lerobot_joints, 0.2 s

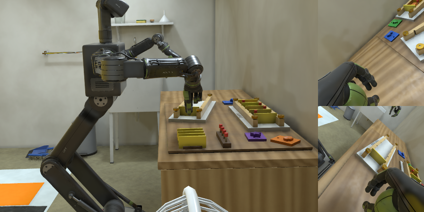R joints 95 77 -96 98 127 -74 -72, 402 -327 109, 1 2 -100, 5 100 2, 18, tips 15 30 124, 24 63 125, 7 63 125, -10 40 66, -22 39 60. L joints 139 105 -114 116 85 -80 9, 367 462 185, 0 0 -100, -100 8 0, 16, tips 15 -31 124, 24 -62 125, 6 -62 125, -10 -40 66, -21 -39 59. Torso joints 405. Base. Camera 310 -1806 445, -2 98 -21, 100 2 -3
{"right_j1.pos": 94.8, "right_j2.pos": 77.2, "right_j3.pos": -95.9, "right_j4.pos": 98.5, "right_j5.pos": 126.7, "right_j6.pos": -73.9, "right_j7.pos": -71.6, "right_grip.pos": 18, "right_thumb_x.pos": 14.8, "right_thumb_y.pos": 30.5, "right_thumb_z.pos": 124.4, "right_index_x.pos": 23.7, "right_index_y.pos": 63.0, "right_index_z.pos": 124.8, "right_middle_x.pos": 6.6, "right_middle_y.pos": 63.0, "right_middle_z.pos": 125.0, "right_ring_x.pos": -9.8, "right_ring_y.pos": 40.3, "right_ring_z.pos": 66.1, "right_little_x.pos": -21.6, "right_little_y.pos": 39.4, "right_little_z.pos": 59.8, "left_j1.pos": 139.0, "left_j2.pos": 104.7, "left_j3.pos": -114.0, "left_j4.pos": 116.3, "left_j5.pos": 84.5, "left_j6.pos": -79.9, "left_j7.pos": 8.7, "left_grip.pos": 17, "left_thumb_x.pos": 14.9, "left_thumb_y.pos": -31.0, "left_thumb_z.pos": 124.3, "left_index_x.pos": 24.0, "left_index_y.pos": -61.9, "left_index_z.pos": 124.8, "left_middle_x.pos": 6.3, "left_middle_y.pos": -62.4, "left_middle_z.pos": 125.0, "left_ring_x.pos": -9.7, "left_ring_y.pos": -39.9, "left_ring_z.pos": 66.4, "left_little_x.pos": -21.5, "left_little_y.pos": -39.2, "left_little_z.pos": 59.3, "t1.pos": 405.4, "forward.pos": 0.0, "left.pos": 0.0, "turn_left.pos": 0.0}

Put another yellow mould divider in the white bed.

{"right_j1.pos": 95.8, "right_j2.pos": 78.6, "right_j3.pos": -97.5, "right_j4.pos": 90.7, "right_j5.pos": 127.8, "right_j6.pos": -80.8, "right_j7.pos": -80.9, "right_grip.pos": 18, "right_thumb_x.pos": 15.0, "right_thumb_y.pos": 31.3, "right_thumb_z.pos": 124.4, "right_index_x.pos": 23.7, "right_index_y.pos": 63.1, "right_index_z.pos": 124.8, "right_middle_x.pos": 6.6, "right_middle_y.pos": 63.1, "right_middle_z.pos": 124.9, "right_ring_x.pos": -9.8, "right_ring_y.pos": 40.4, "right_ring_z.pos": 65.9, "right_little_x.pos": -21.4, "right_little_y.pos": 39.2, "right_little_z.pos": 59.2, "left_j1.pos": 138.9, "left_j2.pos": 104.8, "left_j3.pos": -114.1, "left_j4.pos": 116.4, "left_j5.pos": 84.4, "left_j6.pos": -79.7, "left_j7.pos": 8.7, "left_grip.pos": 17, "left_thumb_x.pos": 14.7, "left_thumb_y.pos": -31.0, "left_thumb_z.pos": 124.3, "left_index_x.pos": 24.0, "left_index_y.pos": -61.9, "left_index_z.pos": 124.8, "left_middle_x.pos": 6.2, "left_middle_y.pos": -61.8, "left_middle_z.pos": 125.2, "left_ring_x.pos": -9.7, "left_ring_y.pos": -39.9, "left_ring_z.pos": 66.7, "left_little_x.pos": -21.3, "left_little_y.pos": -39.3, "left_little_z.pos": 59.3, "t1.pos": 406.7, "forward.pos": 0.0, "left.pos": 0.0, "turn_left.pos": 0.0}
